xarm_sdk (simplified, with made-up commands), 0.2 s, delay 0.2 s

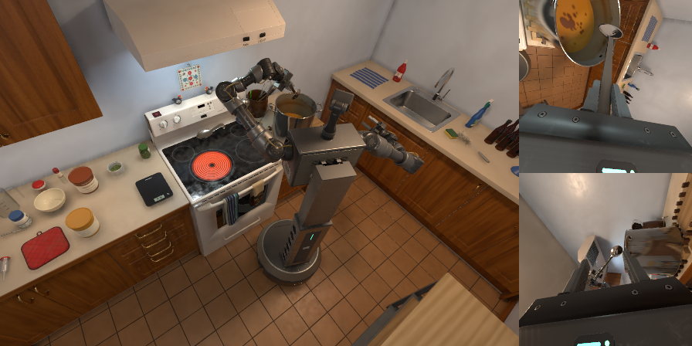R 418 -534 1174, 70 64 32, 29 16 -95, 60. L 489 50 1436, 26 -69 -67, 31 -60 74, 21. Base. Camera -791 603 2302, 60 -20 -78, -22 -97 7
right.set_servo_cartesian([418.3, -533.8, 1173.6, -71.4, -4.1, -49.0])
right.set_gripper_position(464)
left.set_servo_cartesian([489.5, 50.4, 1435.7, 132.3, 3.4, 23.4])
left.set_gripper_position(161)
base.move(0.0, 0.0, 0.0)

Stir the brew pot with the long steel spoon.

right.set_servo_cartesian([418.2, -533.0, 1173.9, -71.4, -4.1, -49.0])
left.set_servo_cartesian([485.5, 35.9, 1450.3, 133.8, 7.1, 25.1])
left.set_gripper_position(0)
